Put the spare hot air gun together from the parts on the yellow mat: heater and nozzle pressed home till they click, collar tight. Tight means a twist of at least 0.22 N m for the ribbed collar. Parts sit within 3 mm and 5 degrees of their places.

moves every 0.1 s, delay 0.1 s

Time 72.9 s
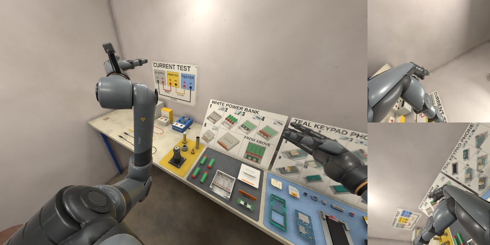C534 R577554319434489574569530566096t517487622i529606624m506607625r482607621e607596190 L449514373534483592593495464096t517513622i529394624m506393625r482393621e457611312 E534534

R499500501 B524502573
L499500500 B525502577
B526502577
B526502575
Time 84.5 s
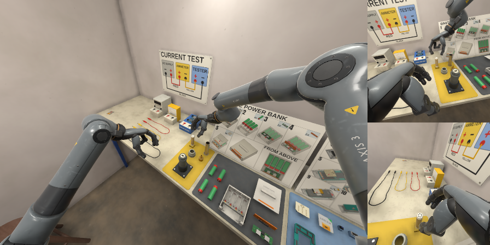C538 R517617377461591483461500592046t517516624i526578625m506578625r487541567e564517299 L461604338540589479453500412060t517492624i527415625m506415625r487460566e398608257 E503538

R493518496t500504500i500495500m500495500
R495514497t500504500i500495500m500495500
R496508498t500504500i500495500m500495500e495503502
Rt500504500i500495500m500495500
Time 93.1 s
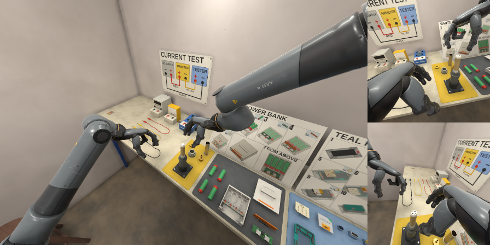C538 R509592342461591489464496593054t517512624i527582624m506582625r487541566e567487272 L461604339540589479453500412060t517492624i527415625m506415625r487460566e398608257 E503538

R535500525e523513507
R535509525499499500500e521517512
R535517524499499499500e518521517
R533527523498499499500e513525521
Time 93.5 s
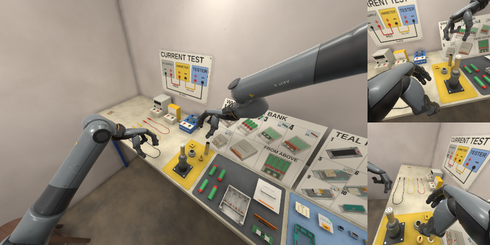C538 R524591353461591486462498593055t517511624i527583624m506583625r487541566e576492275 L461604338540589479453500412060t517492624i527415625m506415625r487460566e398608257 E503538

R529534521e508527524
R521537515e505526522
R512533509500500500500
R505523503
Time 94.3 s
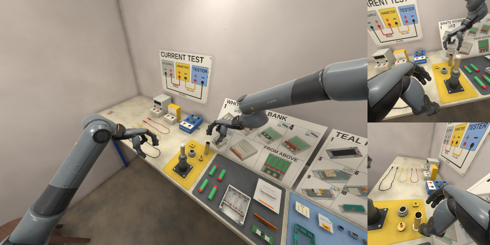C538 R538613362462591483461500592055t517511624i527583624m506583625r487541566e582509288 L461604338540589479453500412060t517492624i527415625m506415625r487460566e398608257 E503538

hold
R499502499t500504500i500497500m500497500
R497506499t500506500i500495500m500495500
R494512498i500495500m500495500
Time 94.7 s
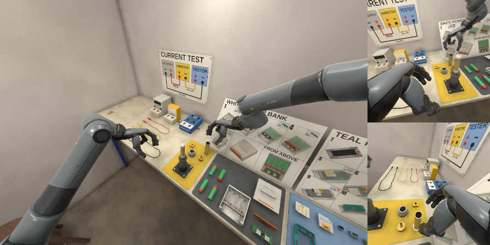C538 R537613362462591483461500592052t517513624i527581624m506581625r487541566e582509288 L461604338540589479453500412060t517492624i527415625m506415625r487460566e398608257 E503538

R491517497t500504500i500495500m500494500e495508508
R490519497t500504500i500495500m500494500e495510509
R491518497i500495500m500494500e499511507
R494513498t500504500i500496500m500494500e501509505
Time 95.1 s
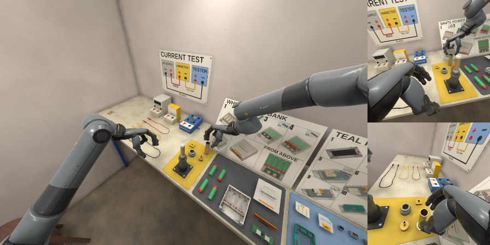C538 R534621361462591483461501592039t517519624i526574624m506573625r487541566e581513291 L461604338540589479453500412060t517492624i527415625m506415625r487460566e398608257 E503538

R496508498500500501500t500504500i500496500m500494500e501506503
Rt500504500i500496500m500494500
Rt500505500i500496500m500494500
R500500500t500505500i500496501m500494500
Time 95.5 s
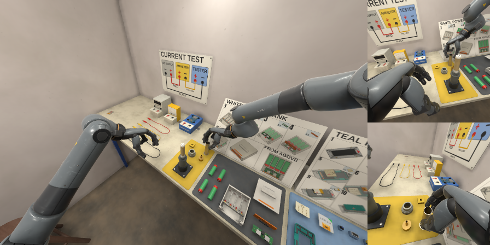C538 R532624360461590483461500592028t517523624i526569624m506566625r487541566e581515292 L461604338540589479453500412060t517492624i527415625m506415625r487460566e398608257 E503538

Rt500505499i500496500m500494499
Rt500505500i499494500m500494500
Rt499499500i499494500m500499500
Ri499495500
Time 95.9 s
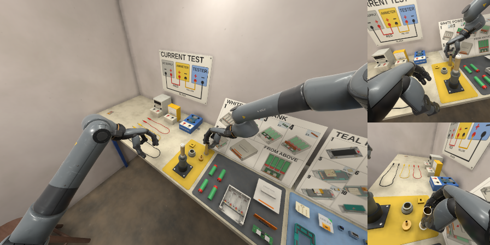C538 R532624360461590483461500592018t517528624i525563625m506560625r487541566e581516292 L461604338540589479453500412060t517492624i527415625m506415625r487460566e398608257 E503538

Rt500502500i500499500m500498499
Rt501511498i500497499m500494498r500500499
Rt502517496i500494498m500492497r500500497
R500499500t501514496
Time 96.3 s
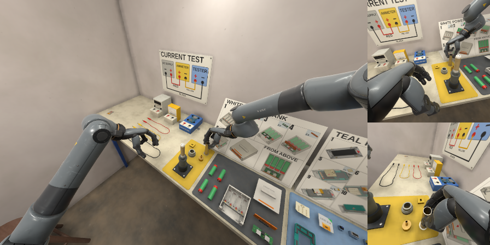C538 R532624360461591483461500592016t517528624i525562625m506559625r487541566e581516292 L461604338540589479453500412060t517492624i527415625m506415625r487460566e398608257 E503538

R500495500t501510497i500495498m500494498r500500497
R500489499t501508498i500496498m500495498r500500497
R500479499t501507498
R499470499t501506499i500497499m500496498r500500497
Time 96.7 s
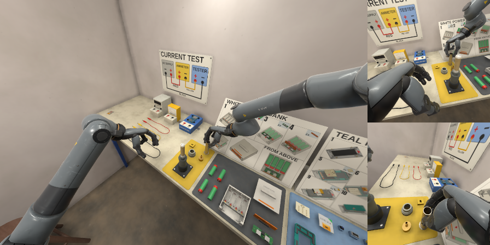C538 R532620360461591483461500592016t517529624i525562625m506559625r487541562e580514291 L461604338540589479453500412060t517492624i527415625m506415625r487460566e398608257 E503538

R495465496
R489463492500500499500t501505499m500497499r500501498
R481463487r500501500e488470480
R475464482500500499500e489471478
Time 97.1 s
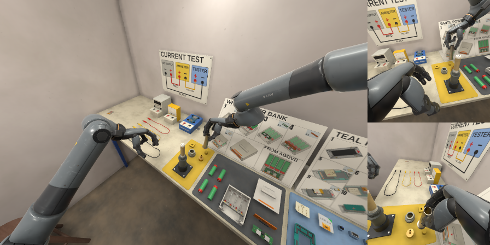C538 R529605358462591484461500592016t517528624i525562624m506559625r487541559e576503285 L461604338540589479453500412060t517492624i527415625m506415625r487460566e398608257 E503538

R472463479501500499500r500500501e485471475
R470463478501500498500t500505499e481472473
R469463478e479473472
R469464479500499499500e476475472
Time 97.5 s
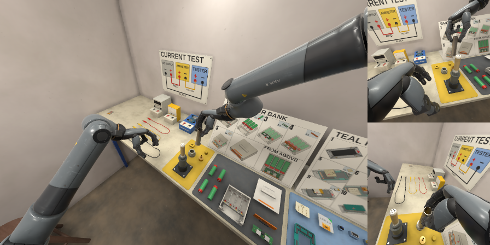C538 R516589349463592485462500592016t517528624i525562624m506558625r487541560e570490274 L461604338540589479453500412060t517492624i527415625m506415625r487460566e398608257 E503538

R471466479500499499500e475479471
R473471480500500499500e476482472
R479482485500500499500i500498500m500498499r500500501e482489481
R487493490
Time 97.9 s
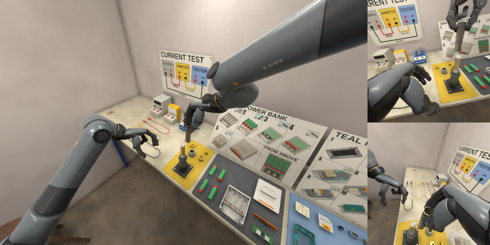C538 R504575340465593486462500592016t517528624i525562625m506559625r487541560e560480261 L461604338540589479453500412060t517492624i527415625m506415625r487460566e398608257 E503538

R494501496
R499504500i500497499
R500503501
R500501500
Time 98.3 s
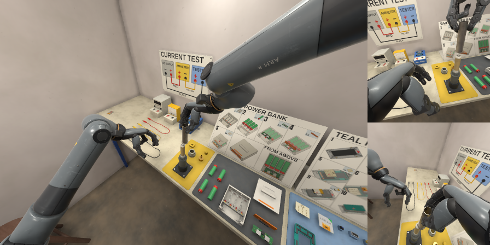C538 R501575339465593485461500592016t517528624i525562625m506559625r487541561e557479259 L461604338540589479453500412060t517492624i527415625m506415625r487460566e398608257 E503538

hold
hold
R499502499500499501500
R498503498499499502500
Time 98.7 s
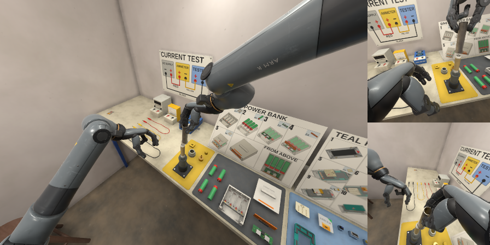C538 R501576339465593485461500592016t517528624i525562625m506559625r487541561e557479260 L461604338540589479453500412060t517492624i527415625m506415625r487460566e398608257 E503538

R498504498499499503500
R498504498499499503500
R500504499
R500504500500500501500
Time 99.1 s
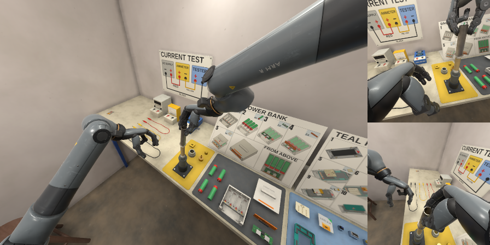C538 R500577338462591483460500592016t517528624i525562625m506559625r487541561e560480262 L461604338540589479453500412060t517492624i527415625m506415625r487460566e398608257 E503538

R502504501499500504500
R506505502497500506500e517508510
R506504503498500504500e510506507
R503503501e504503504
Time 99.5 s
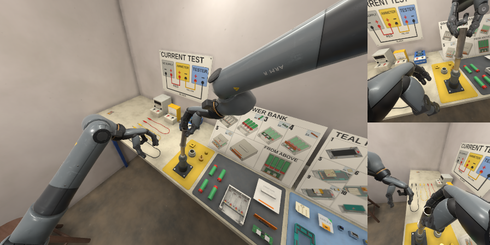C538 R502580338456588481460500592016t517528624i525562625m506559625r487541561e565483265 L461604338540589479453500412060t517492624i527415625m506415625r487460566e397608257 E503538

R499502499e501501502
R497501498e499501501
R497501499e499500500
R498500499e497499500
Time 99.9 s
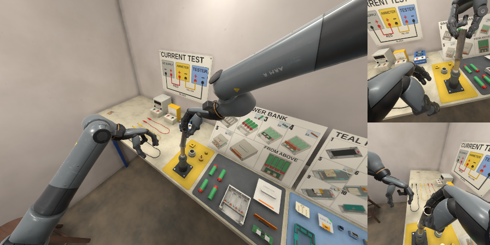C538 R501580338456588481460499592016t517528624i525562625m506559625r487541561e566483266 L461604338540589479453500412060t517492624i527415625m506415625r487460566e398608257 E503538

R497501498501500498500
R496501497502500495500
R494500497504500492500
R494500497504500491500
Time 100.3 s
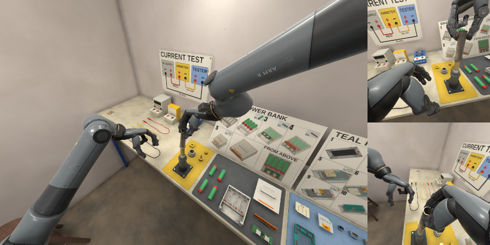C538 R500581337461591483460500592016t517528624i525562625m506559625r487541561e562482265 L461604338540589479453500412060t517492624i527415625m506415625r487460566e398608257 E503538

R496500498502500494500
R499500500501500498500
hold
hold
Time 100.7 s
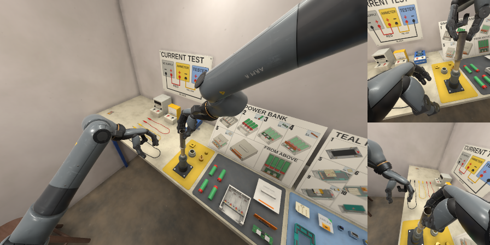C538 R499581337468594486460499592016t517528624i525562625m506559625r487541561e554480262 L461604338540589479453500412060t517492624i527415625m506415625r487460566e398608257 E503538

R500504500
R500509499
R501516500
R501520501500500501500
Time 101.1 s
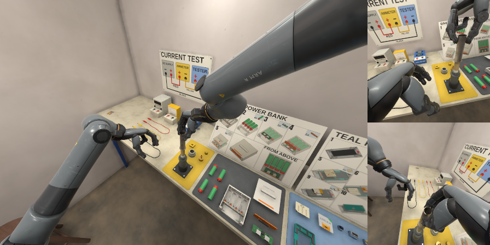C538 R499584337468594486460499591016t517528624i525562625m506559625r487541561e554481263 L461604338540589479453500412060t517492624i527415625m506415625r487460566e398608257 E503538

R501518500
R501512500
R500505499
hold
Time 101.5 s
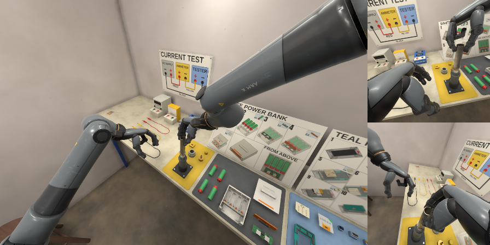C538 R499591337467593486460499591016t517528624i525562625m506559625r487541561e557484269 L461604338540589479453500412060t517492624i527415625m506415625r487460566e398608257 E503538

hold
hold
R500503500
R500506500
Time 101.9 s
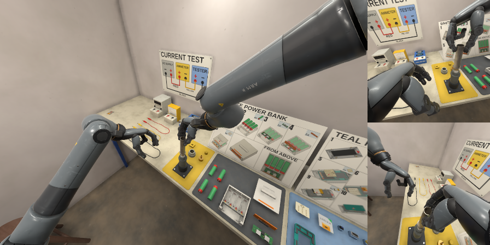C538 R499591337467593486460499591016t517528624i525562625m506559625r487541561e557484270 L461604338540589479453500412060t517492624i527415625m506415625r487460566e398608257 E503538

R500511500501500499500
R500513500
R500511500500500499500
R499507500
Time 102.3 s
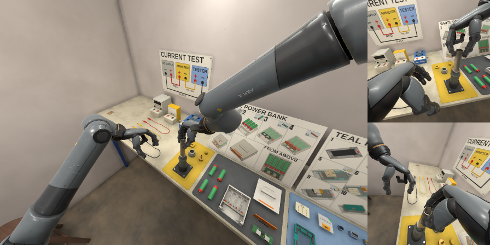C538 R499596337468594487460499591016t517528624i525562625m506559625r487541561e558486272 L461604338540589479453500412060t517492624i527415625m506415625r487460566e398608257 E503538

R499504500
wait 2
Rt501504499i500498499
Rt500501500i500499500m500499500
Rt500499500i500501500m500501500
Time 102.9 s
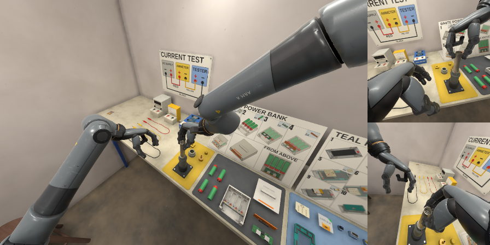C538 R499597337468594487460499591017t517527624i525562625m506559625r487541561e557487274 L461604338540589479453500412060t517492624i527415625m506415625r487460566e398608257 E503538

Rt500499500i500501500m500502500
Rt500498500i500502500m500503500
Rt500498500i500503500m500503500
Rt500495500i501506500m500507500r500500501
Rt500497500m500509500r500499503
Rt500499500i500504500r500499504
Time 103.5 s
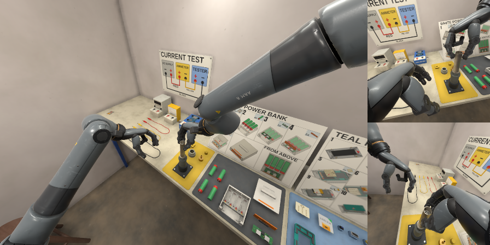C538 R499597337468594487460499591024t517524624i525566625m506563625r487541561e557487274 L461604338540589479453500412060t517492624i527415625m506415625r487460566e398608257 E503538

Rr500499504
hold
hold
Rr500500501
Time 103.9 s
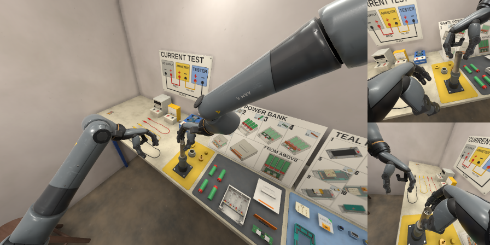C538 R499597337468594487460499591031t517523624i526570625m506570625r487540566e557487274 L461604338540589479453500412060t517492624i527415625m506415625r487460566e398608257 E503538

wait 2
R504496501t500495500i500505500m500505500
R508491505t500490500i501510500m500510500
R514484514500501499500t500485500i501515500m500515500e493494491
R519481524500502498500t500486500i501513500m500513500e490495492
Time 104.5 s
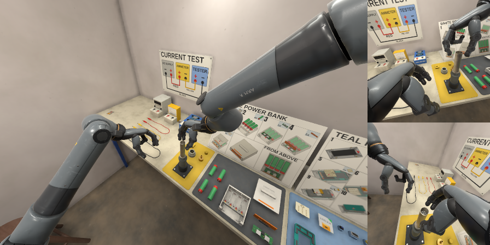C538 R501595339468594487460499592045t517516624i526578625m506578625r487540567e558486273 L461604338540589479453500412060t517492624i527415625m506415625r487460566e398608257 E503538

R520495534500503498500
R522515540500505498500
R520532538500505499500
R516541531501503499500
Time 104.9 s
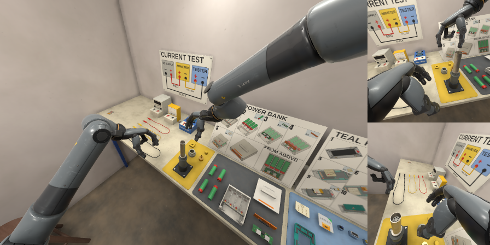C538 R511596354471595488465501594067t517505624i527588625m506588625r487540567e555488276 L461604338540589479453500412060t517492624i527415625m506415625r487460566e398608258 E503538

R510545518501502499500
R504545507
R501544501501501500500
R500540500
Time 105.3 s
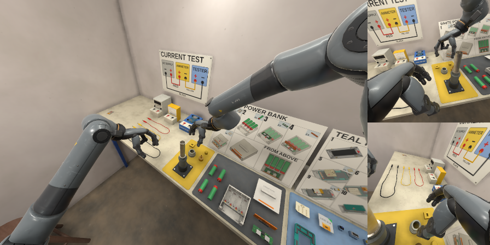C538 R514615361471595489467501594067t517505624i527588625m506588625r487540567e559502290 L461604338540589479453500412060t517492624i527415625m506415625r487460566e398608257 E503538

R500530500
R500519500
R500508499
hold
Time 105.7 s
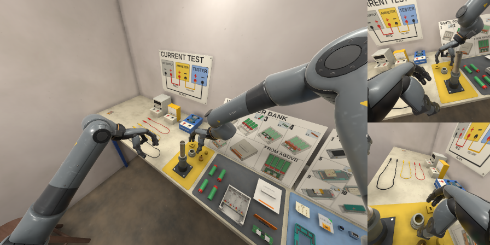C538 R514627361471595490467500595067t517505624i527588625m506588625r487540567e562512296 L461604338540589479453500412060t517492624i527415625m506415625r487460566e398608257 E503538

hold
hold
R499502500t500502500i500498500m500497500
R498505499t500504500i500496500m500495500
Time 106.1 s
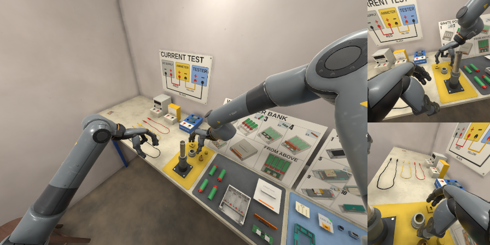C538 R514627361471595490468500595067t517505624i527588625m506588625r487540567e563512296 L461604338540589479453500412060t517492624i527415625m506415625r487460566e398608257 E503538

R497509498i500496500m500495500
R496513498t500504500i500495500m500495500
R495514498t500503500i500495500m500495500
R495514497t500503500i500495500m500495500
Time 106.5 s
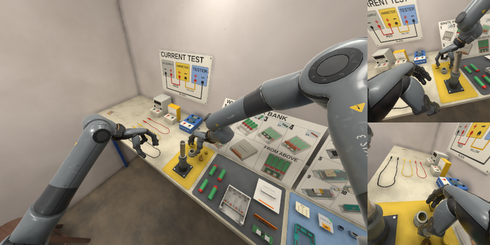C538 R513632360471595490467500595057t517509624i527583625m506582625r487540567e563515298 L461604338540589479453500412060t517492624i527415625m506415625r487460566e398608257 E503538

R496510498t500503500i500495500m500494500
R498506499t500504500i500495500m500494500
R499502500t500504500i500495500m500494500
Rt500504500i499495500m500494500
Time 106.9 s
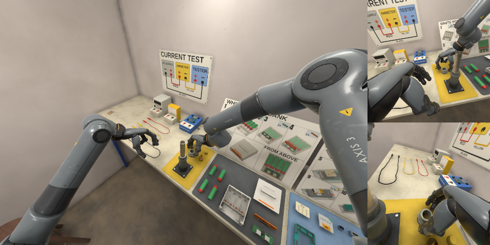C538 R511636359471595490467500595046t517513624i526576625m506574625r487540567e563519300 L461604338540589479453500412060t517492624i527415625m506415625r487460566e398608257 E503538

Rt500504500i499494500m500494500
Rt500505500i499494500m500494500
Rt500505500i499494500m500494500
Rt500505500i499494500m500494500
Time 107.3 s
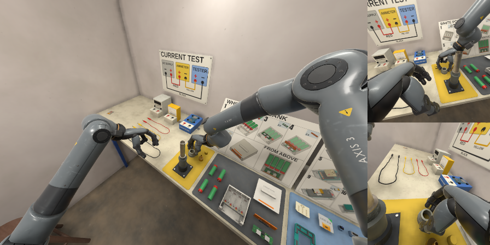C538 R511636359471595490467500595033t517518624i526569625m506567625r487540567e563519300 L461604338540589479453500412060t517492624i527415625m506415625r487460566e398608257 E503538

Rt500502500i499494500m500499500
Rt500501499i499494499
Ri499494500m500500499
Rt500507499i500498499m500495498
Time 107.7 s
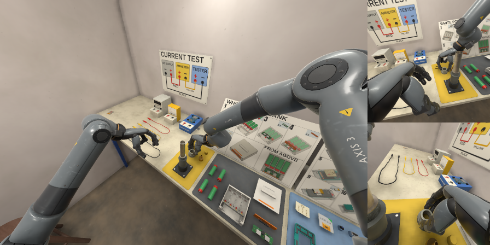C538 R511636359471595490467500595029t517519624i525563625m506565625r487540567e563519300 L461604338540589479453500412060t517492624i527415625m506415625r487460566e398608257 E503538

Rt501515498i500496499m500493498r500500498
Rt501516498i500495498m500493498r500500497
R500499500t501513498m500494498r500500497
R500494500t501510498i500495498m500494498r500500497
